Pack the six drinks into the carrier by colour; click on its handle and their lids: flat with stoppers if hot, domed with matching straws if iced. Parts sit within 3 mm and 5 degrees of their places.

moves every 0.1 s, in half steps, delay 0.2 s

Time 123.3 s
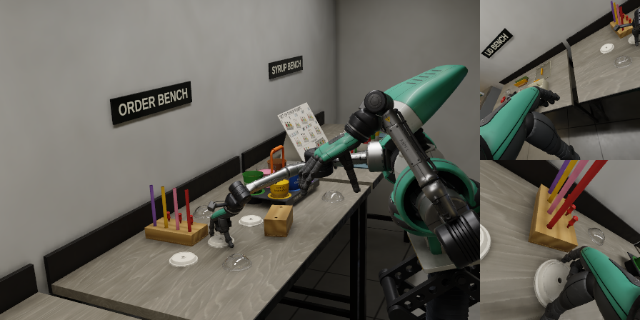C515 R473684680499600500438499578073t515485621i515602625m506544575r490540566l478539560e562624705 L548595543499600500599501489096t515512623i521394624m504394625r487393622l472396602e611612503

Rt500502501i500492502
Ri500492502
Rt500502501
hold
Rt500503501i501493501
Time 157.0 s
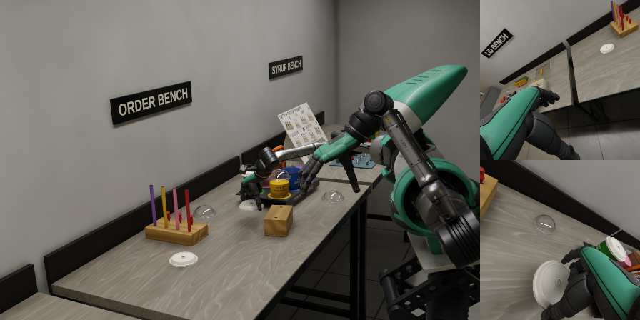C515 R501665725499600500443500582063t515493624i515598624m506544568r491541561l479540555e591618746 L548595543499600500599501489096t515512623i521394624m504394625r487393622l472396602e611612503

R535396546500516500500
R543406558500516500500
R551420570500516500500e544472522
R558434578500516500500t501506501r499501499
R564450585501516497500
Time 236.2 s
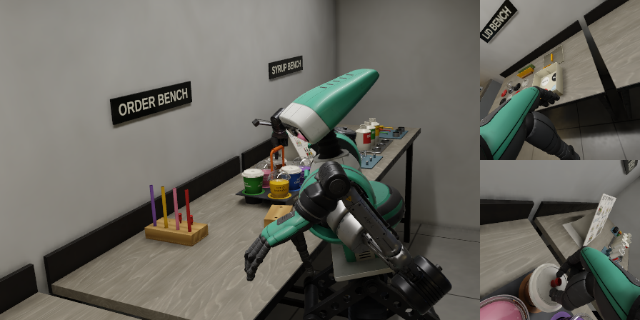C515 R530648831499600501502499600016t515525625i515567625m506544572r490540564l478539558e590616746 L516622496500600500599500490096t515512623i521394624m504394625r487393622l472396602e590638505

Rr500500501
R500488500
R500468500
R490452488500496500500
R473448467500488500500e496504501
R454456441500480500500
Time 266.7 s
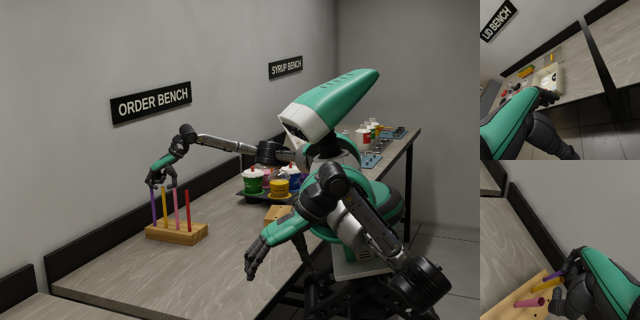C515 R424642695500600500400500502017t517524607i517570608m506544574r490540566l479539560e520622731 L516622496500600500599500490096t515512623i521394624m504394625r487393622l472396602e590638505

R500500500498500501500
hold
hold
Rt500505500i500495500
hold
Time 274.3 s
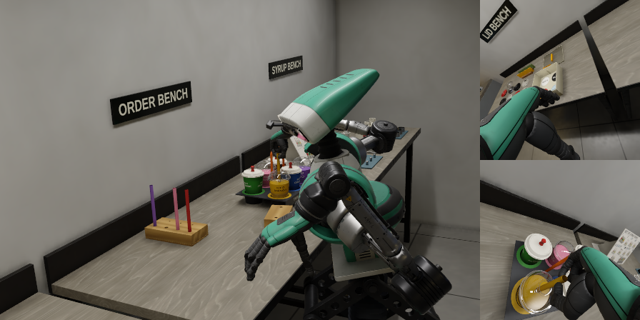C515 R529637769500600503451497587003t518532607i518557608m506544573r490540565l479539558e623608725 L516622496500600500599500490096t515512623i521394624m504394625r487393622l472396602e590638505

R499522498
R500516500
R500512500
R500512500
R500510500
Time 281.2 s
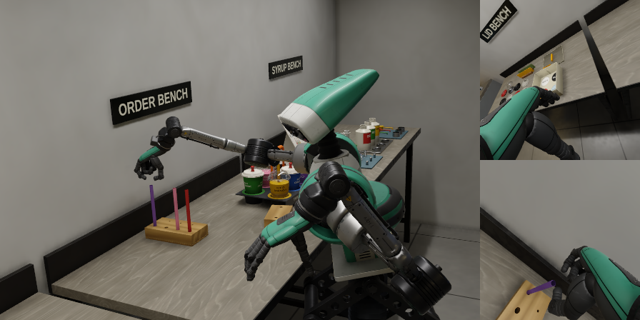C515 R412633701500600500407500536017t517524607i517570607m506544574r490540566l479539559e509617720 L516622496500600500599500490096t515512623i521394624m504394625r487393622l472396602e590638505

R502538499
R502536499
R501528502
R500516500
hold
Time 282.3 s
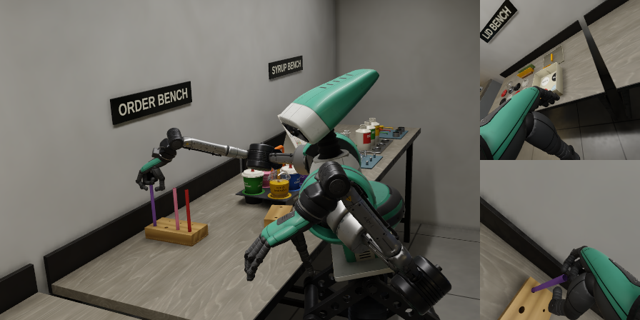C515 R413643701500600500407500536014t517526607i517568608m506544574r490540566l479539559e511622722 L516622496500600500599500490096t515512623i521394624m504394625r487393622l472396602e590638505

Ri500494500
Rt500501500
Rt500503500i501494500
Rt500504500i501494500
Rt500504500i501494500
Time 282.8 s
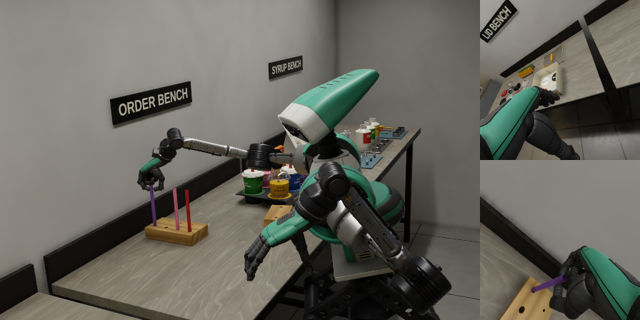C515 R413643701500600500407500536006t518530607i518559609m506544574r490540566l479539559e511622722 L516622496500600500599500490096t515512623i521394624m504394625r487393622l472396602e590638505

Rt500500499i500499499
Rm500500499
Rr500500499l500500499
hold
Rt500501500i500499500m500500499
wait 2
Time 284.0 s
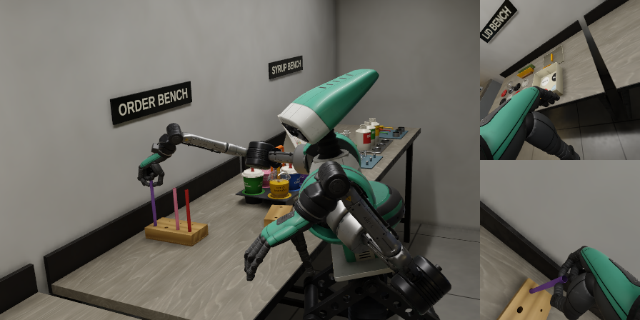C515 R413638701500600500407500536003t518532606i518556608m507544573r490540565l479539558e511620722 L516622496500600500599500490096t515512623i521394624m504394625r487393622l472396602e590638505

R574460563500514500500
R590478575500518500500
R595486577500518500500
R595492575499520498500
R595496575499520498500
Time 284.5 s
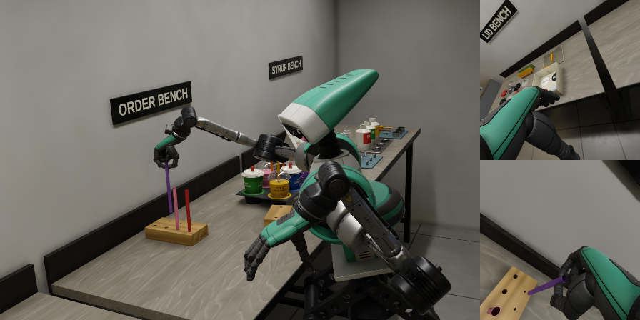C515 R430626715499600500412499547003t518532606i518556608m507544573r490540565l479539558e523616734 L516622496500600500599500490096t515512623i521394624m504394625r487393622l472396602e590638505

R591498572499518498500
R586498570499516498500
R573498559499514498500
R556498545499512498500
R531500526
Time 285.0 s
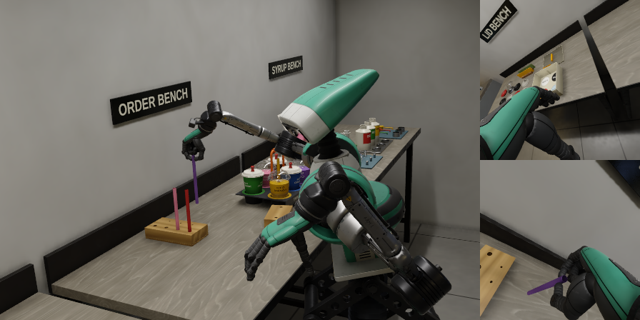C515 R452625733499600500420500560003t518532606i518556608m507544573r490540565l479539558e543616745 L516622496500600500599500490096t515512623i521394624m504394625r487393622l472396602e590638505

R511500509
hold
hold
hold
B499499500
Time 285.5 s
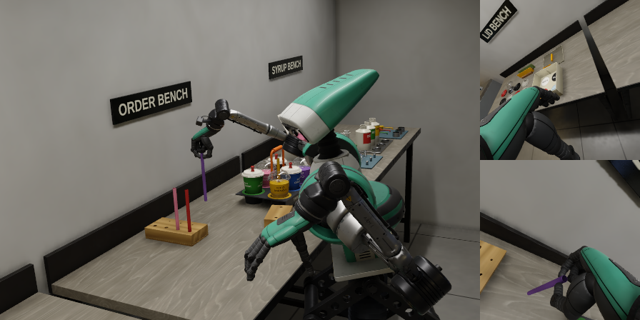C515 R456625736500600500422500562003t518532606i518556608m507544573r490540565l479539558e547616746 L516622496500600500599500490096t515512623i521394624m504394625r487393622l472396602e590638505

B494495500
B485487500
B475479500
B468473500
B466472501
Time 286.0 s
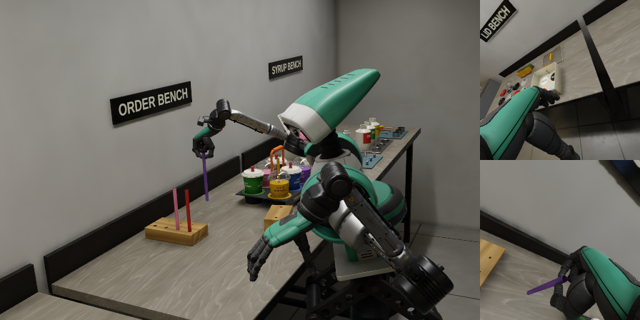C515 R460625739501600500422501562003t518532606i518556608m507544573r490540565l479539558e553616750 L520623499500600501599500490096t515512623i521394624m504394625r487393622l472396602e595638509

B470475501
B479482501
B490491500
hold
hold
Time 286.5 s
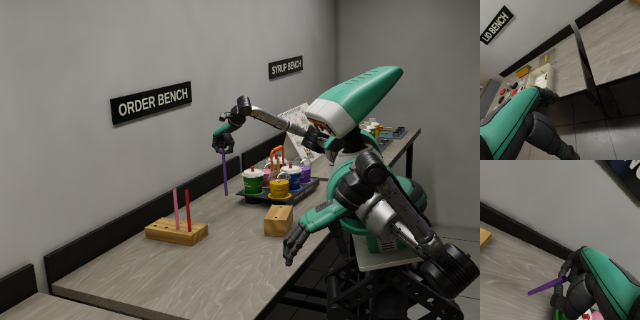C515 R476625750500600499422500562003t518532606i518556608m507544573r490540565l479539558e566616759 L537621510499600500599501490096t515512623i521394624m504394625r487393622l472396602e610638518

hold
hold
hold
hold
hold
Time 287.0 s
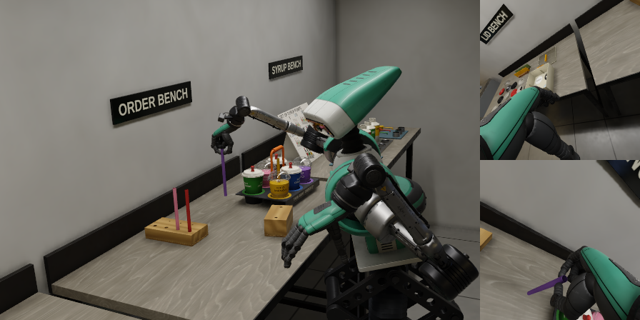C515 R475625749500600500422500562003t518532606i518556608m507544573r490540565l479539558e566616759 L535622509500600500599500490096t515512623i521394624m504394625r487393622l472396602e609638518

hold
hold
hold
R508482500500502500500
R519464500500504500500
R542452500500508500500
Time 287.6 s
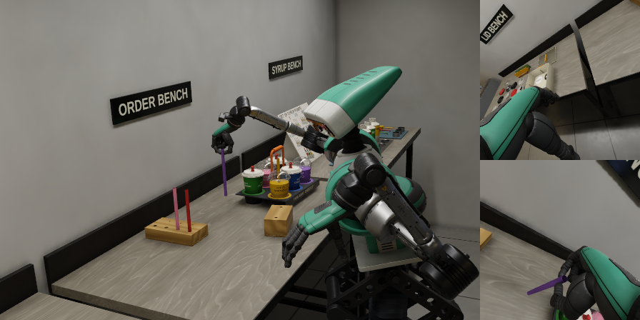C515 R475625749500600500422500562003t518532606i518556608m507544573r490540565l479539558e566616759 L535622509500600500599500490096t515512623i521394624m504394625r487393622l472396602e609638518

R567452500500510500500
R590456499500512500500
R607460500500514500500
R615468500500516500500
R620472501499516498500
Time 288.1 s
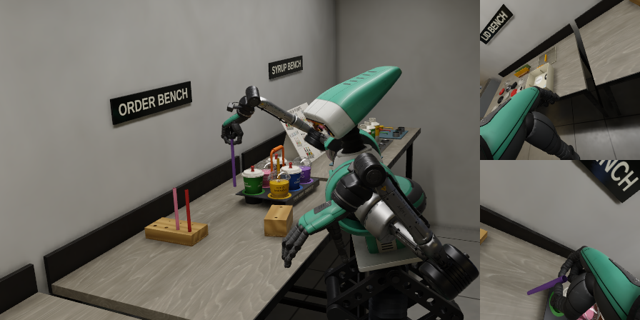C515 R487615749500600500426500567003t518532606i518556608m507544573r490540565l479539558e572613761 L535622509500600500599500490096t515512623i521394624m504394625r487393622l472396602e609638518

R621476504499514498500
R621476511499514498500
R618476522497516499500
R615476533497516499500
R606476553500516500500e624482460
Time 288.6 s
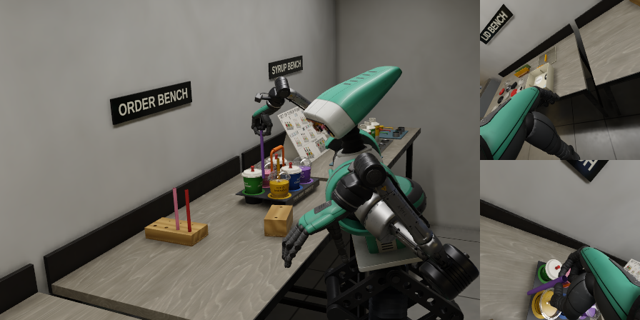C515 R519607750499600501436499577003t518532606i518556608m507544573r490540565l479539558e601609761 L535622509500600500599500490096t515512623i521394624m504394625r487393622l472396602e609638518

R597476569500514500500e625470444
R582474583499514498500e610456437
R569474594500516500500e584454439
R555476604502516499500e548466458
R543478610502516499500
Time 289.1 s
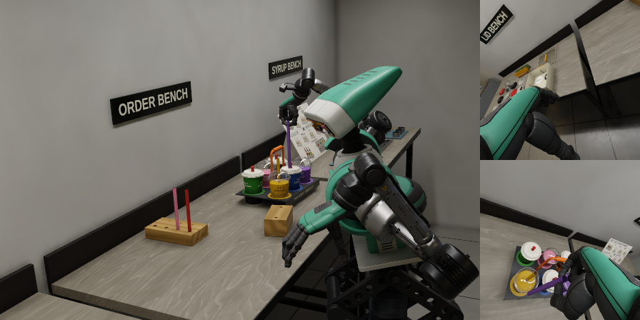C515 R542602764499600500446500584003t518532606i518556608m507544573r490540565l479539558e625603751 L535622509500600500599500490096t515512623i521394624m504394625r487393622l472396602e609638518

R534482615502514499500
R528486619502516499500
R526492618502516499500
R525498614502516499500
R521512602502514499500e478502517
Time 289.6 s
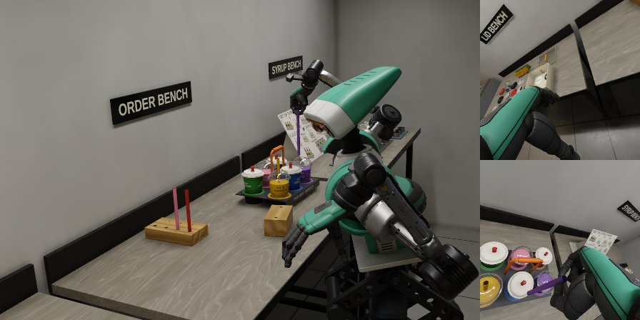C515 R553597792500600500457500590003t518532606i518556608m507544573r490540565l479539558e630597746 L535622509500600500599500490096t515512623i521394624m504394625r487393622l472396602e609638518

R518528586503512501500e484510515
R509540556
R504544526
R500530506
hold
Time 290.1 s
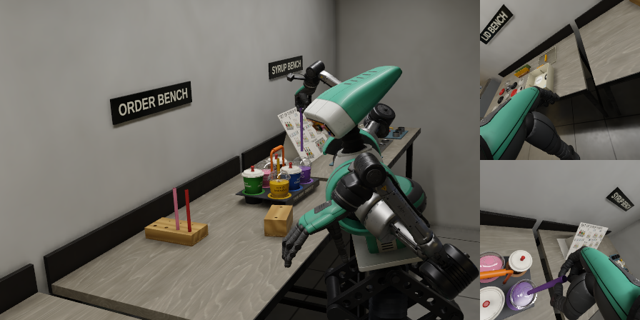C515 R558601815499600500467499594003t518532606i518556608m507544573r490540565l479539558e625597749 L535622509500600500599500490096t515512623i521394624m504394625r487393622l472396602e609638518

hold
hold
hold
hold
hold
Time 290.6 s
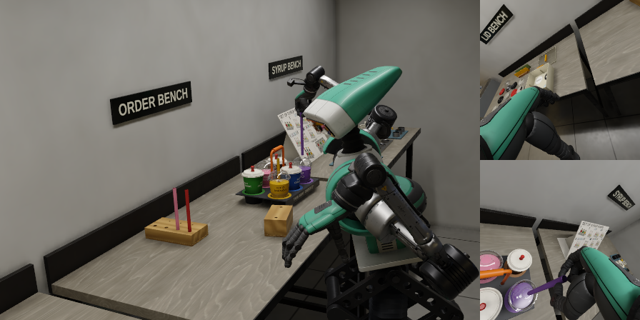C515 R558605816499600501467499594003t518532606i518556608m507544573r490540565l479539558e627598748 L535622509500600500599500490096t515512623i521394624m504394625r487393622l472396602e609638518

R497498499
hold
hold
hold
R500508500
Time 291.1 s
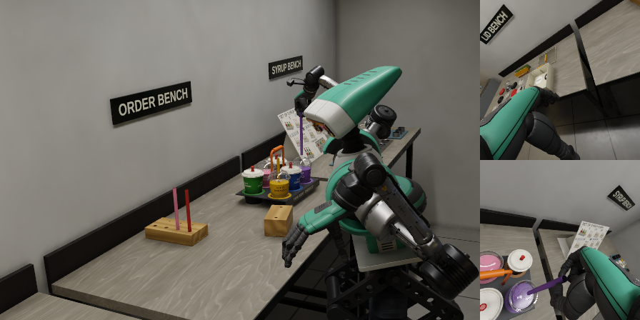C515 R557604815499600501467498594003t518532606i518556608m507544573r490540565l479539558e627598749 L535622509500600500599500490096t515512623i521394624m504394625r487393622l472396602e609638518

R497518499
R497528499
R500538500
R502554499
R502566499
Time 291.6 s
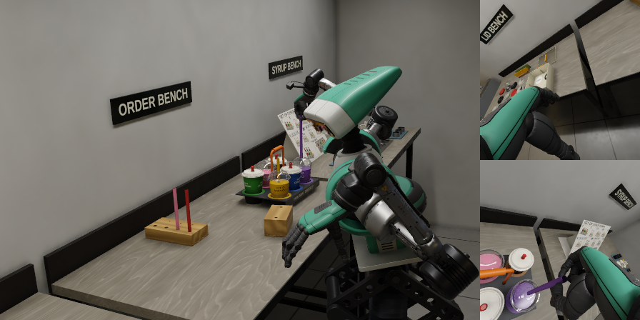C515 R557610815499600501467498594003t518532606i518556608m507544573r490540565l479539558e628599748 L535622509500600500599500490096t515512623i521394624m504394625r487393622l472396602e609638518

R500576500e520518490
R500578500e518520490
R500576500e516516491
R502568499500502500500e512510492
R500552500
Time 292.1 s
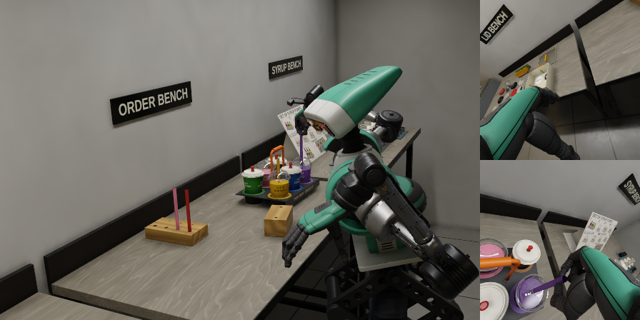C515 R557628815499600501467499594003t518532606i518556608m507544573r490540565l479539558e634603745 L535622509500600500599500490096t515512623i521394624m504394625r487393622l472396602e609638518

R500540500
R500522500
hold
hold
hold
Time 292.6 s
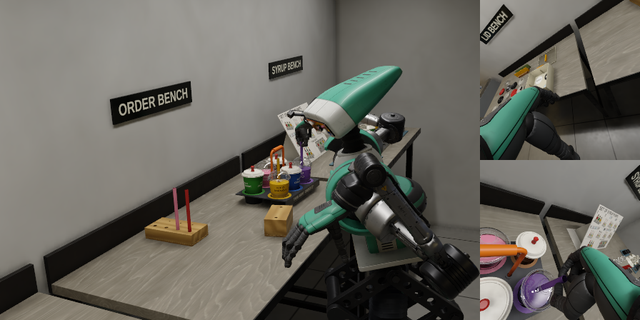C515 R557637815499600501468499595003t518532606i518556608m507544573r490540565l479539558e635604744 L535622509500600500599500490096t515512623i521394624m504394625r487393622l472396602e609638518

R498508501498500501500
R497518499
R497520499
R500516500
R500512500
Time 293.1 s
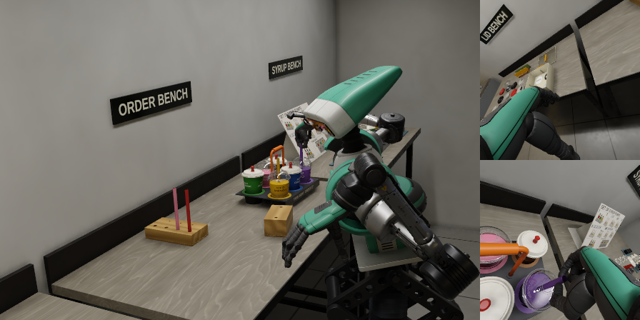C515 R557639815499600500468499595003t518532606i518556608m507544573r490540565l479539558e635604744 L535622509500600500599500490096t515512623i521394624m504394625r487393622l472396602e609638518

R500510500
R500508500
R500506500
hold
hold
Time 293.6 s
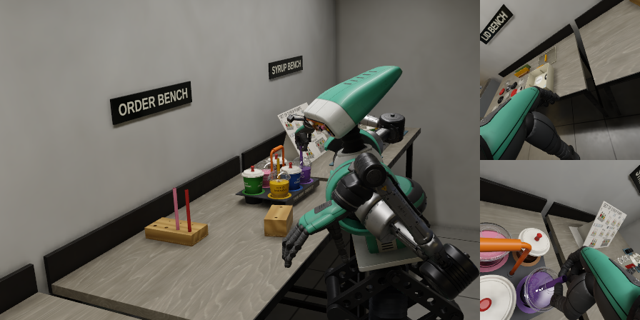C515 R557642815499600500468499595003t518532606i518556608m507544573r490540565l479539558e635605743 L535622509500600500599500490096t515512623i521394624m504394625r487393622l472396602e609638518

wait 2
R502502499i500499500
Rt500499500i500501500
R500502500t500498500i500502500
R501502502t500497500i500503500
Rt500496500i500504500
R500502500t499492501i498511499m500500501r500500501
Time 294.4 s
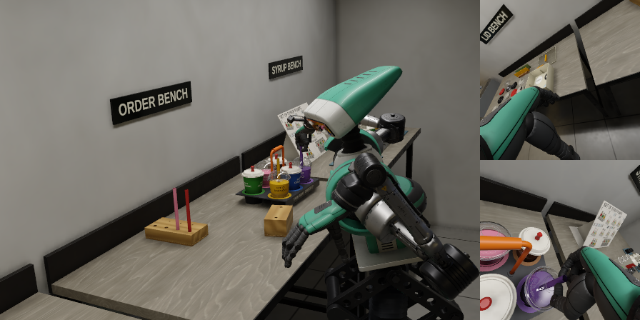C515 R557642815499600500468499595005t518531606i519557608m507544573r490540565l479539558e636605743 L535622509500600500599500490096t515512623i521394624m504394625r487393622l472396602e609638518

Rt499493500i498511499l500500501
Rt500497500
Ri500503500
Rm500500501
Rt500501500
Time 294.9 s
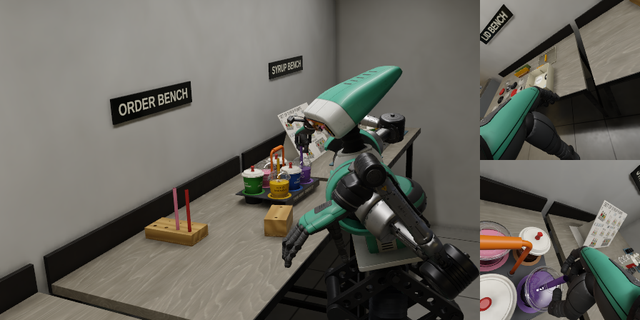C515 R557643815499600500468499595019t517523607i517569608m507544574r490540566l478539559e636605743 L535622509500600500599500490096t515512623i521394624m504394625r487393622l472396602e609638518

hold
hold
R500478500e497504503 L483498514500506500500
R497456499e494502506 L465496528500512500500
R488438489500496500500 L446496542500520500500
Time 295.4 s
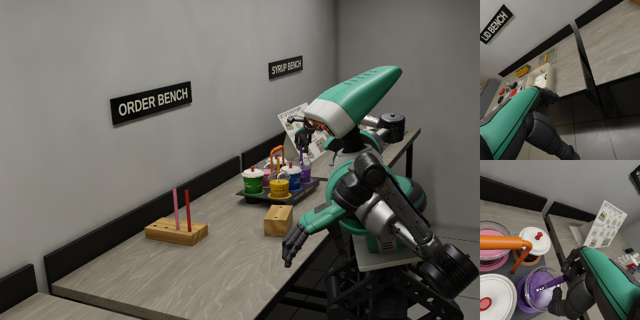C515 R557643815499600500468499595017t517524606i517570608m507544574r490540566l478539559e636605743 L535622509500600500599500490096t515512623i521394624m504394625r487393622l472396602e609638518

R473434475500490500500 L436498549500526500500
R452444452500484500500 L422500558500532500500
R433460433499480498500 L413500565500536500500
R421474422497478499500e475502520 L408498568500538500500
R419480420498478501500e471506522 L407498571501538502500
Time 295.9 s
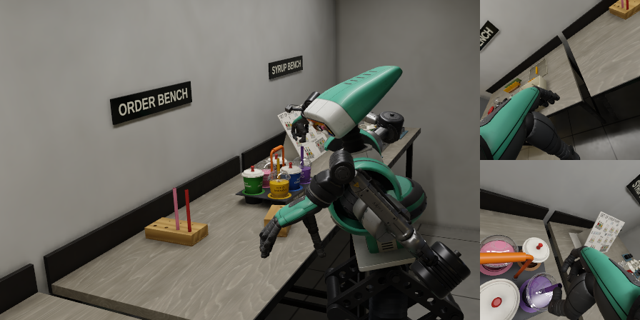C515 R552630810499600501463499593017t517524606i517570608m507544574r490540566l478539559e633603745 L522621519500600500596500472096t515512623i521394624m504394625r487393622l472396602e601634513

R418484419498476501500e469504522 L407498573501538502500e426454479
R420488418500476500500e462504526 L409498572501538502500e423450480
R420490418500476500500 L409498570501538502500e415454491
R418492419500478500500 L411500570501538502500e409456497
R418494419498478501500 L414500566501536502500
